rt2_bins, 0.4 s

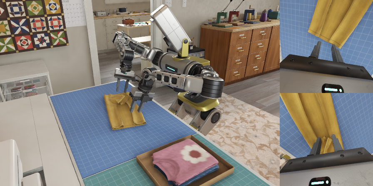R 407 -85 882, 28 3 -96, 90 -35 25, 35. L 430 132 859, 29 -22 -93, -95 3 -31, 35. Base. Camera 865 993 1395, -43 -80 -42, -87 49 -3

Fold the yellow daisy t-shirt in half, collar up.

0 156 146 128 121 132 163 167 119 128 126 124 134 156 166 128 128 128
